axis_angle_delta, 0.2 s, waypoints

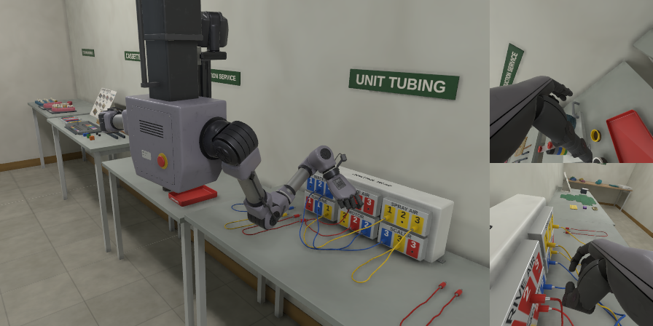R 538 -346 150, 42 -12 -90, -44 -90 -9, 9, tips 16 29 108, 22 64 109, 5 43 74, -11 40 66, -27 38 59. L 469 480 298, 9 34 -94, -98 -12 -14, 96, tips 15 12 123, 26 -105 124, 5 -106 125, -16 -106 122, -40 -102 103. Base. Camera -669 -943 730, 69 66 -31, 70 -72 1

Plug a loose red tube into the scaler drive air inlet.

right position: 0.0 0.3 -0.1; rotation: 0.98 0.17 -0.08 0.1; gripper: 0.9; thumb: 0.0 0.0 0.0; index: 0.0 0.0 0.0; middle: 0.0 0.0 0.0; ring: 0.0 -0.1 0.0; little: 0.0 0.0 0.0
left position: 0.0 0.3 0.1; rotation: 1.00 0.08 -0.05 0.1
base: -0.1 -1.3 -0.1
